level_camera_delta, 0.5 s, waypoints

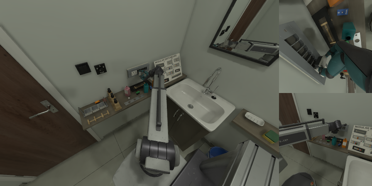R 6 564 820, -84 0 54, 0 100 0, 19, tips 15 18 122, 15 72 123, 7 33 70, -8 29 64, -17 31 57. Base. Camera 770, 0 72 69, 100 0 0

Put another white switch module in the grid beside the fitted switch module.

R495498510501502501485t501520496i503480496m500500501r500499500l501500501
